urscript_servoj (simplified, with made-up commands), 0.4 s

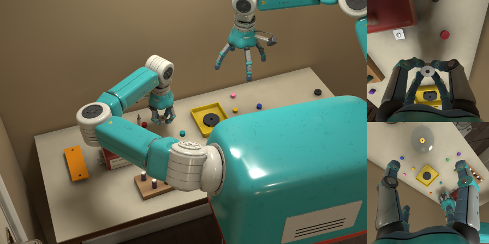R joints 143 24 -119 80 -27 71 146, 419 11 305, 0 0 -100, 0 100 0, 126, tips 0 -73 123, 72 0 123, 0 72 123, -72 0 123. L joints 65 53 -61 96 -100 90 96, 487 243 63, 0 -1 -100, 74 67 -1, 23, tips 0 18 122, 18 0 122, 0 -19 122, -18 0 122. Torso joints 410. Base. Camera -665 475 1230, 68 -18 -71, -26 -97 0
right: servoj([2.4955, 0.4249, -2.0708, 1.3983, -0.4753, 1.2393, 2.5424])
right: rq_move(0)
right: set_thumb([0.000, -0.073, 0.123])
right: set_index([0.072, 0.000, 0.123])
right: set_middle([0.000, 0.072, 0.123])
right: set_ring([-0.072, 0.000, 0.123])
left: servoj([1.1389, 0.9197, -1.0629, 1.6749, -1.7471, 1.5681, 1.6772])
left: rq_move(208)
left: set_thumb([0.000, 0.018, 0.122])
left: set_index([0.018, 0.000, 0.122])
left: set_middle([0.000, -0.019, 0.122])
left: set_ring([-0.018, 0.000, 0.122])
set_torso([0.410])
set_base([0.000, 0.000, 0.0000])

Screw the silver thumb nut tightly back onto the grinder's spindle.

right: servoj([2.5007, 0.4265, -2.0688, 1.3941, -0.4734, 1.2472, 2.5421])
left: servoj([1.2675, 1.0951, -0.9610, 1.7748, -1.5451, 1.7259, 2.2302])
left: rq_move(238)
left: set_thumb([0.000, 0.011, 0.119])
left: set_index([0.008, 0.000, 0.118])
left: set_middle([0.000, -0.007, 0.117])
left: set_ring([-0.007, 0.000, 0.117])
set_torso([0.407])
set_base([0.000, 0.000, 0.0001])
